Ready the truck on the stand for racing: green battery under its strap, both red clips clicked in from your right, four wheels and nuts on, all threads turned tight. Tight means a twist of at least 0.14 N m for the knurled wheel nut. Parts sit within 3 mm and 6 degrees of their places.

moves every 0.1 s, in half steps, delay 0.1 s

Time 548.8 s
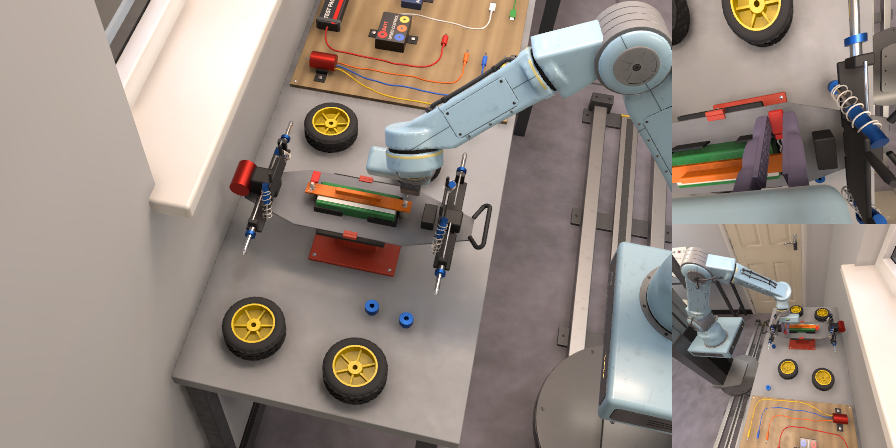C556 R531789463510592537597500474013e595697448

hold
hold
R499500497
R499498494
R497498493501500498500
R495500492
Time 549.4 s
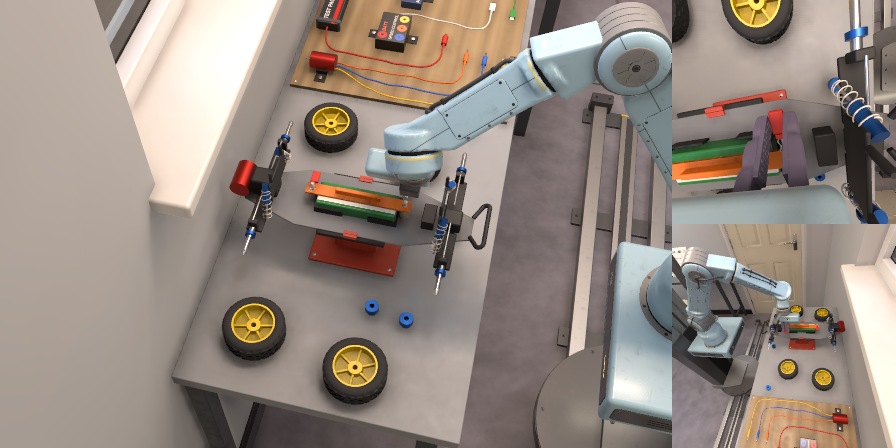C556 R531789462510592537597500474013e595697447

R497502491
R498500492
R498500492
R498500489
R498500489
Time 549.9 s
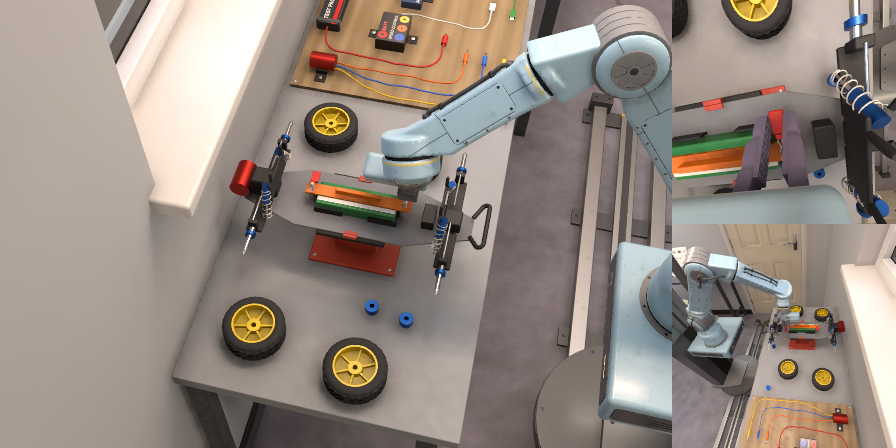C556 R530789460511592537597499474013e594698446

R498500489
R497500491
R497500491
R497500491
R498500489
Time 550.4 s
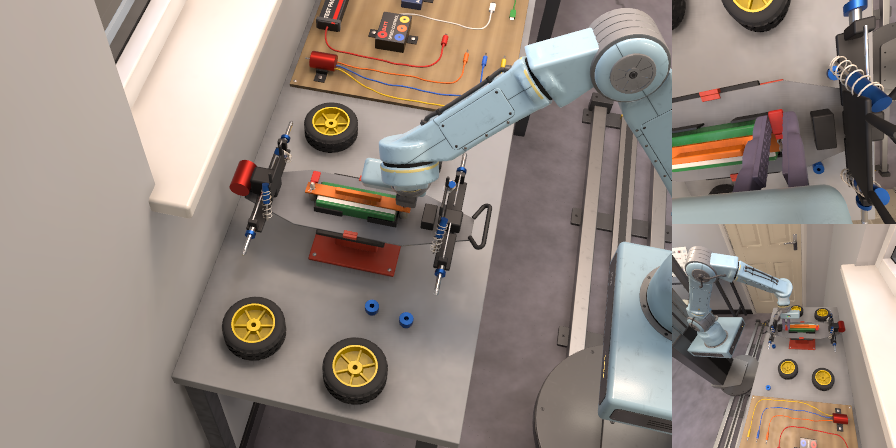C556 R529789457511592537597499474013e593698445

R498500489
R497500486
R496500483497500501500
R495500482
R493500481
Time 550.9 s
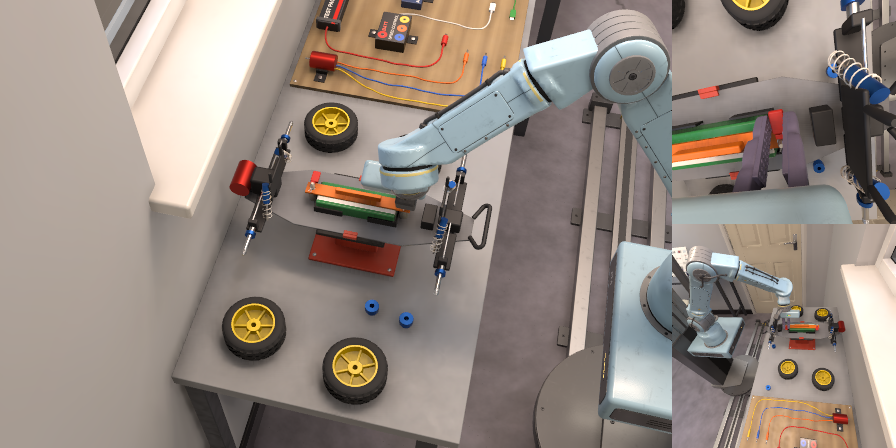C556 R529789456511592538596499473013e593698444

R499500497500500500500
hold
R499500497497498501500
hold
hold
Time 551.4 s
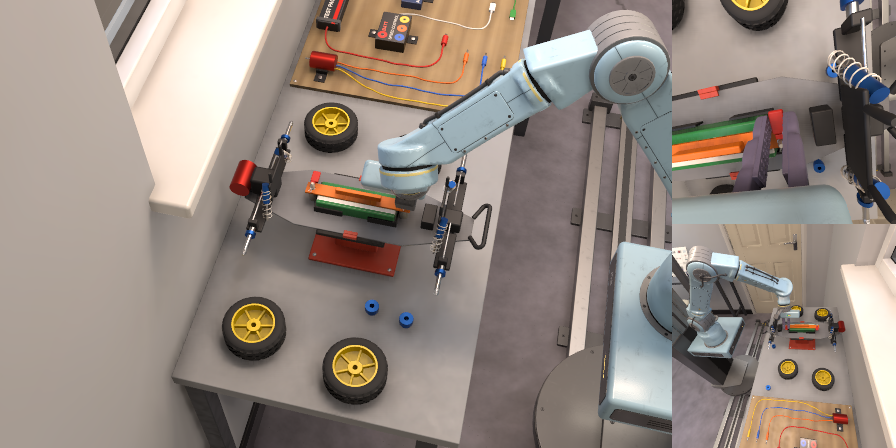C556 R529789456511592537596499473013e593698444

R499500494500500500500
hold
R499500497
R501500503
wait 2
R500500500500500500511
R501500498
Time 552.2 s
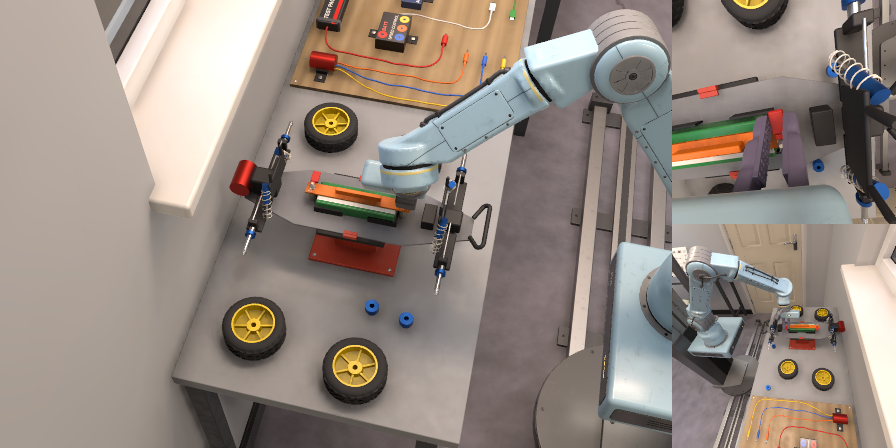C556 R529789456511592537596499473013e593698444

R502500497
R505498496
R504484498
R502468501
R500458500
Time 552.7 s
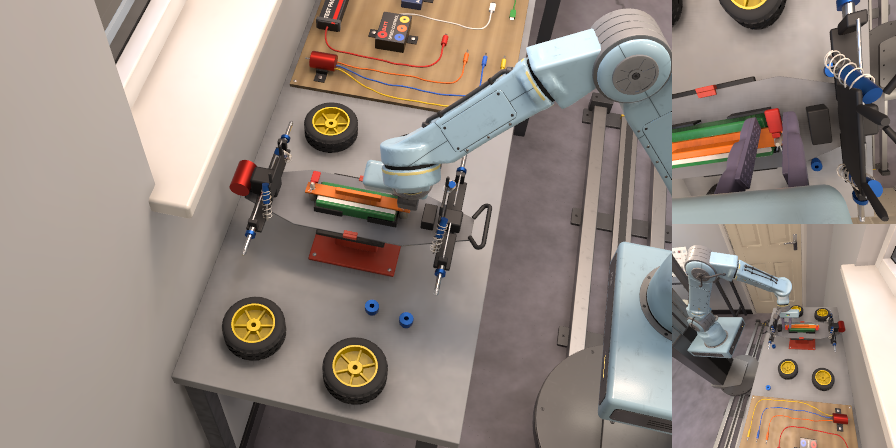C556 R530787456511592537596499473024e594697444

R500462500
R500476500
hold
hold
hold
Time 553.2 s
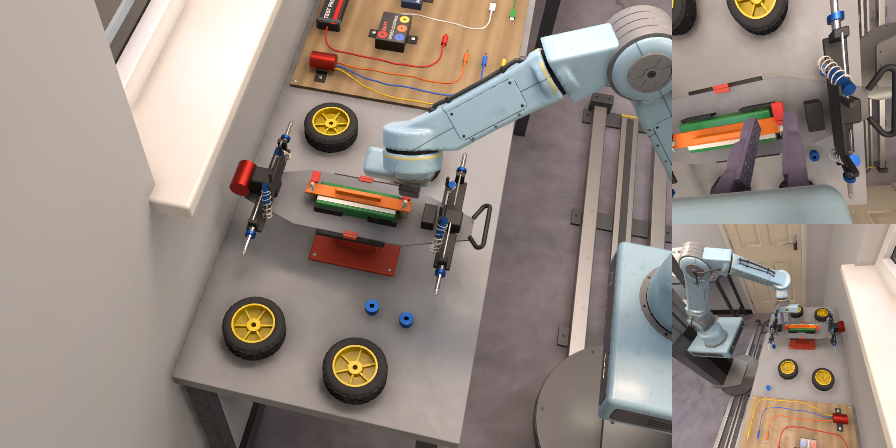C556 R530780456511592537596499473024e597694442

hold
hold
R499500502
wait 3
B500497499
B500490499
B500480500
B500470500
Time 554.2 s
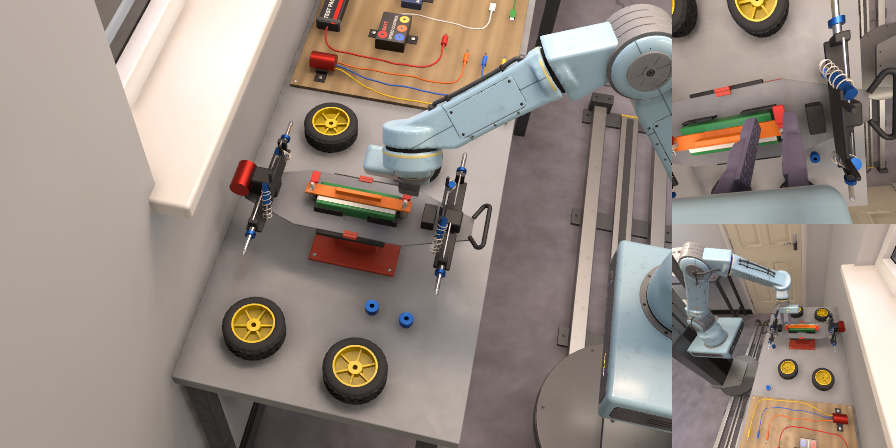C556 R530780457511592537596499473024e597695444

B501461500
B501452500
B500445500
B500441500
B500437500
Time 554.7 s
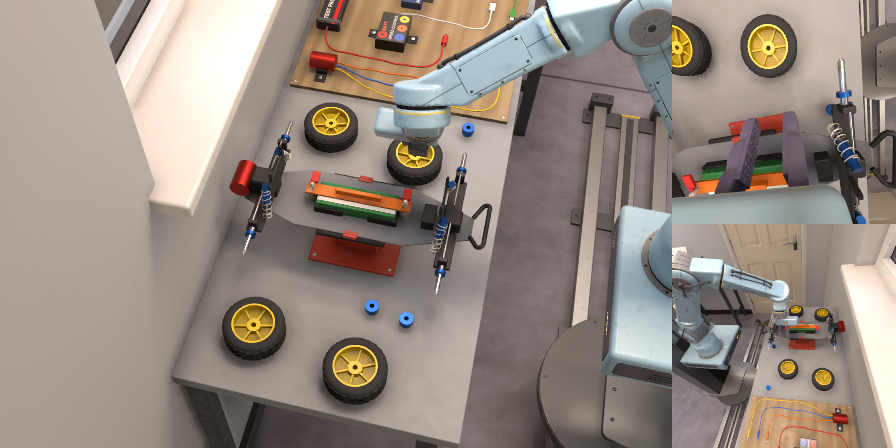C556 R536780479511592537596499473024e603695466

B500435500
B501435500
B501436500
B500439500
B500443500
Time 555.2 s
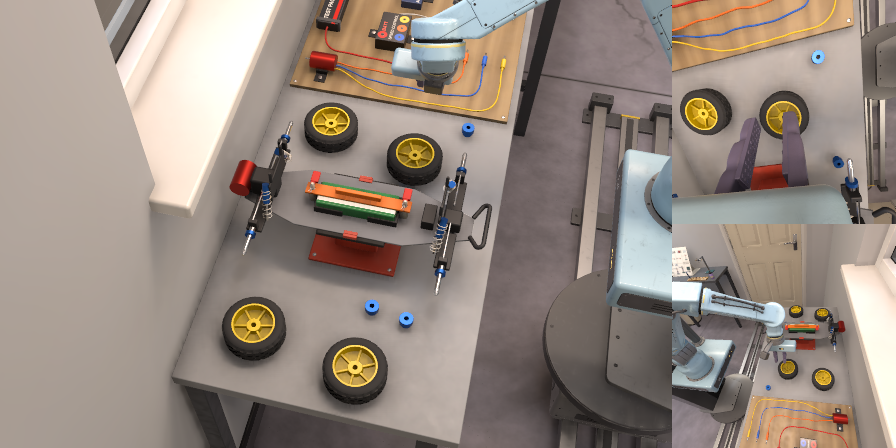C556 R545780513511592537596499473024e612695499

B500450500
B500457500
B500466500
B500476500
B500486500
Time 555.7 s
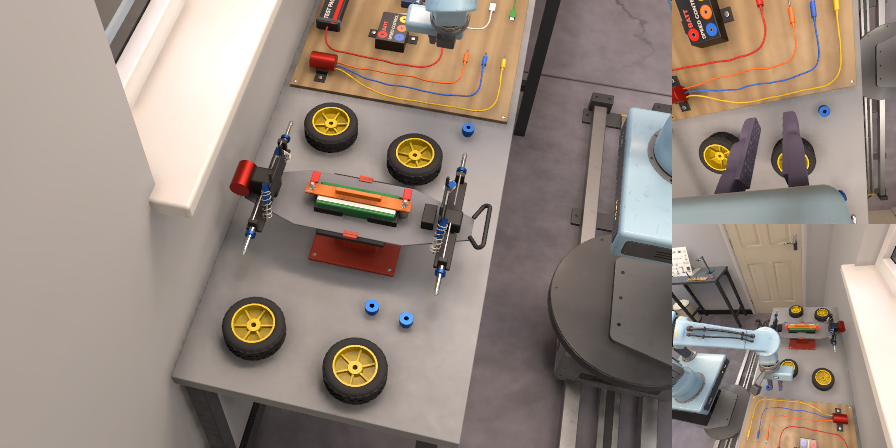C556 R552780538511592537596499473024e619695525

hold
hold
hold
hold
hold
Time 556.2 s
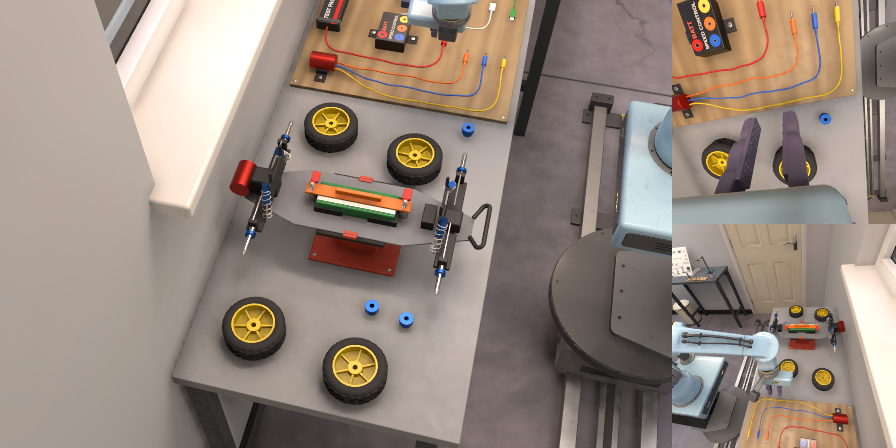C556 R553780541511592537596499473024e620695528

hold
R484508492498518511504
R466516486494538520500
R460520481494554525500
R460520481492562528500
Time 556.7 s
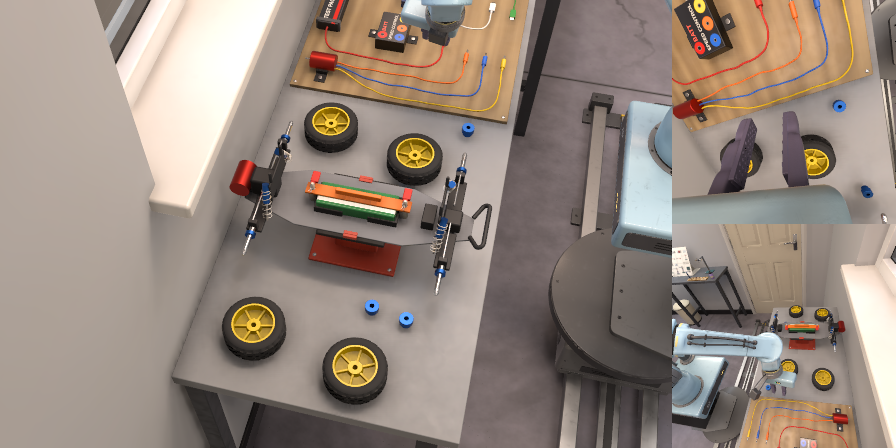C556 R548782539509594533589507455028e618696528

R460518481489566529500
R461518482487566527500
R466518483488566523500
R468516484488568523500
R466514483486568522500
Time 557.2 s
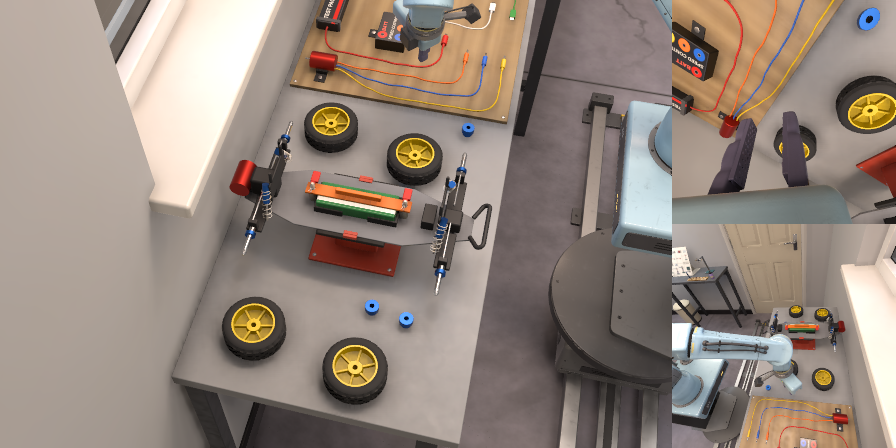C556 R538787535502598520543517411028e611701528

R468514484485570519500e484516506
R468514487482570517500
R471514486481568514500
R469512485481570514500
R469514485481568511500
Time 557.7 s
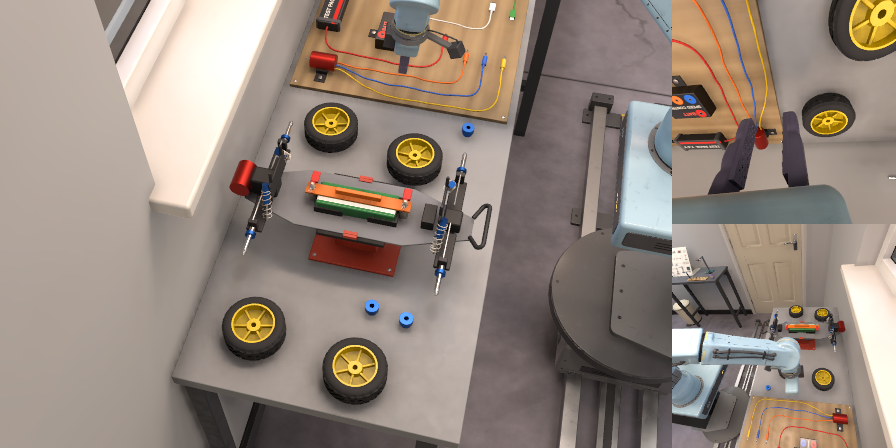C556 R530791530494600507477505403028e607705529

R471514486480568509500
R469512485479568508500
R469512485477568507500
R469514485475570503500
R469514485476568501500
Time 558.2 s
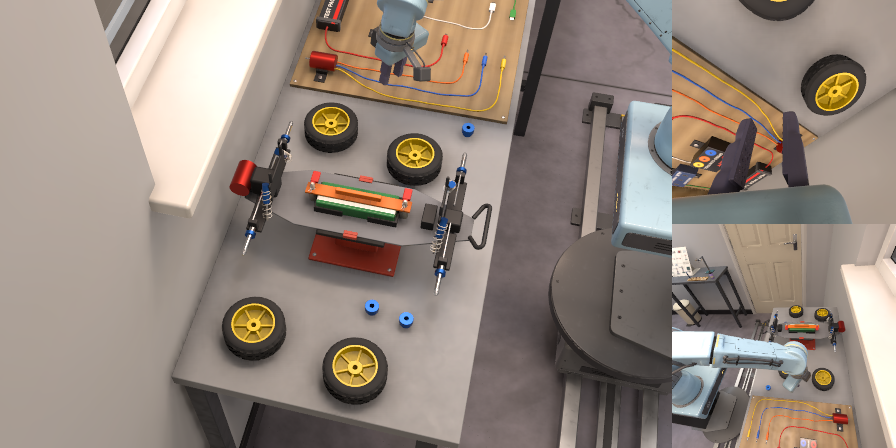C556 R521795526487599493423485438028e603708528

R469514485474566500500
R469514485472568499500
R468514484472568496500
R466514483471568493500e479526503
R463514484471566493500
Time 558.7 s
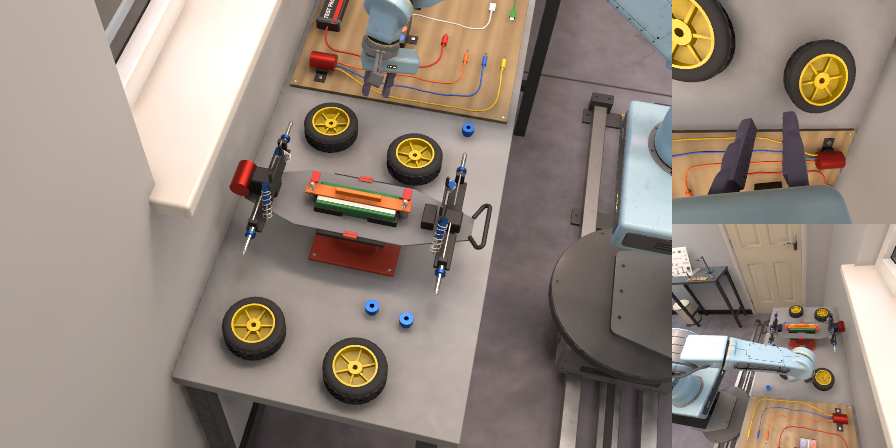C556 R512798522480596479402480501028e597714527

R461518482469564490500
R458518480470560488500
R458520480471556489500
R465516485477546492500
R480508490486526496500
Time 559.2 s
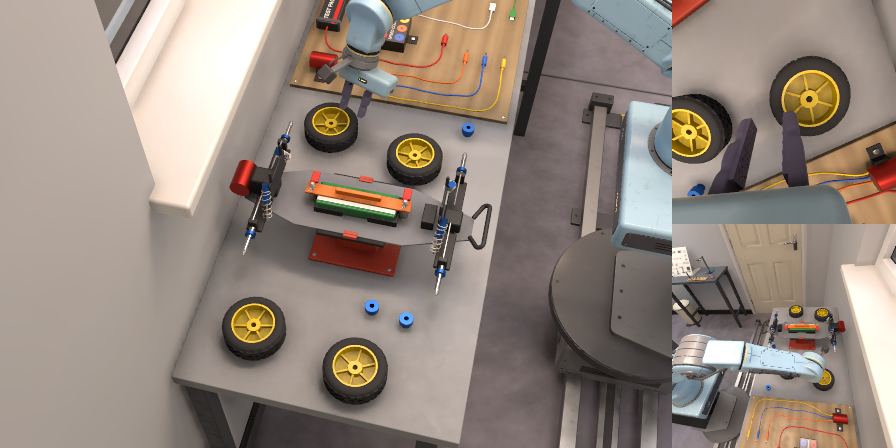C556 R502803517474591468418497558028e590723527

R492502497
R500500500500500500500
hold
R500502500
R502516501
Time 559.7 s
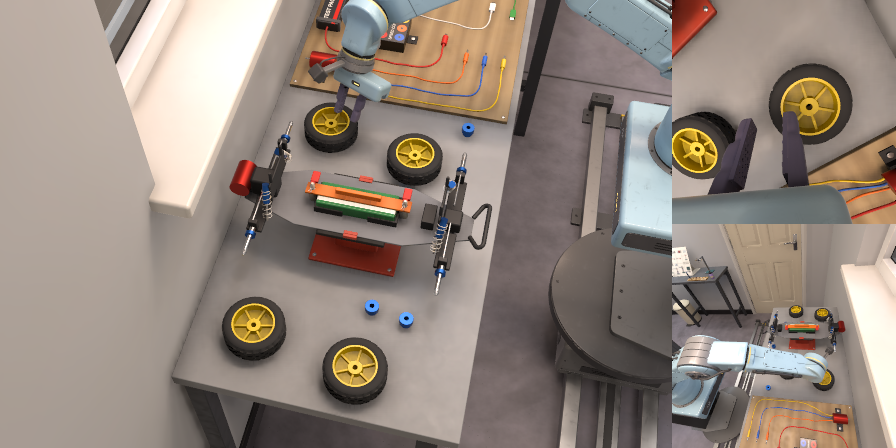C556 R500804516473590466423500563028e589725526

R502532501
R503540502
R503538502
R502532501
R500526500
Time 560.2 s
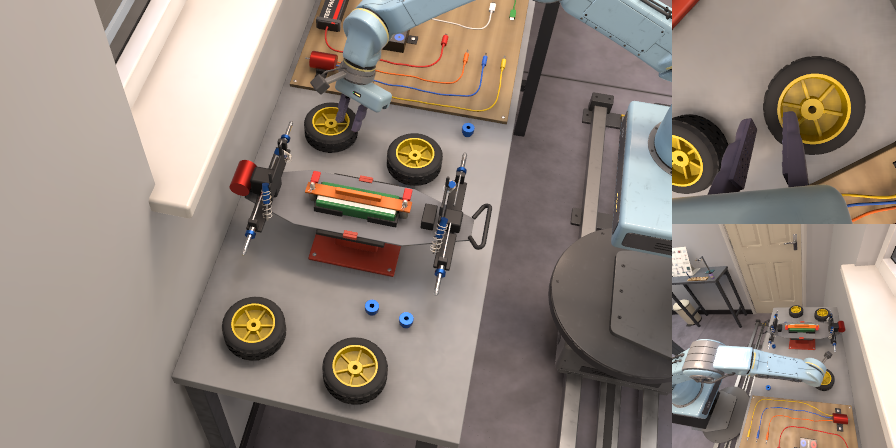C556 R501812517473590466423500563028e587728527

R501524498
R501522498500500500483
R504514498
R505504496
hold
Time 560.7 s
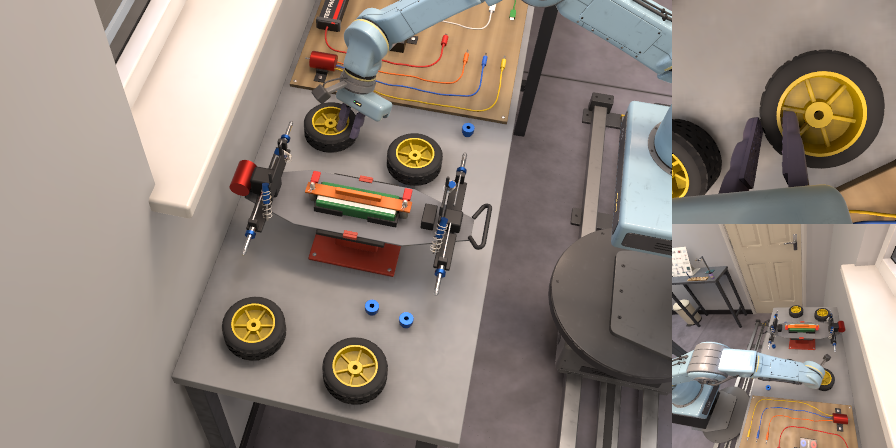C556 R501818516473590466423501563021e586730528

R501500498
hold
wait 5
R499500497
hold
hold
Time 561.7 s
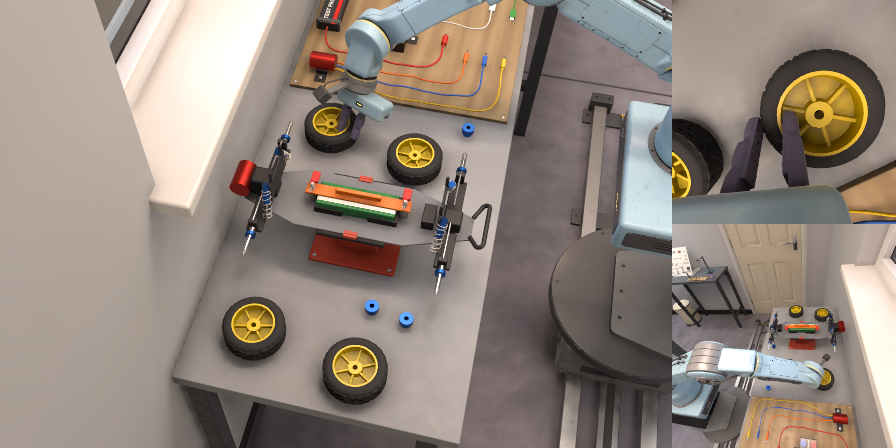C556 R501818516473590466423501563021e586730527

hold
R500488500
R498474499497502501500
R494458498487514501500
R488450500473528502500
R480448501460540500500e518492542
